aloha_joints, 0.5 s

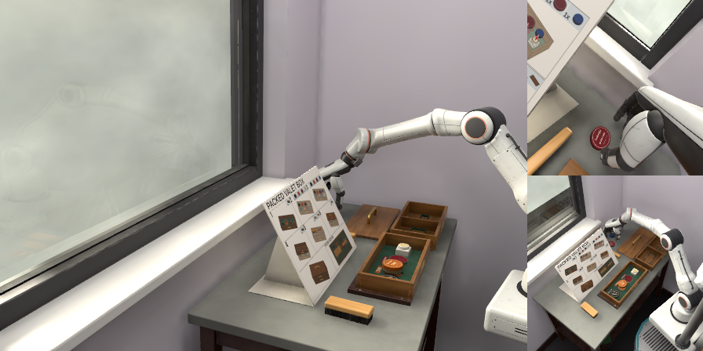R joints 9 37 74 19 48 -63, 808 -21 70, -1 4 -100, 92 39 1, 44, tips 21 21 176, 22 111 178, 9 62 105, -14 57 93, -31 56 84. Torso joints 367. Base. Camera -90 1534 703, 58 -77 -27, -80 -60 1
[0.160, 0.643, 1.287, 0.331, 0.843, -1.091, 0.32, 0.021, 0.021, 0.176, 0.022, 0.111, 0.178, 0.009, 0.062, 0.105, -0.014, 0.057, 0.093, -0.031, 0.056, 0.084, 0.367, 0.000, 0.000, 0.000]

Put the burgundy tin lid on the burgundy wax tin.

[0.156, 0.642, 1.292, 0.334, 0.836, -1.087, 0.32, 0.021, 0.021, 0.176, 0.021, 0.112, 0.178, 0.009, 0.061, 0.106, -0.015, 0.058, 0.093, -0.030, 0.056, 0.084, 0.367, 0.000, 0.000, 0.000]
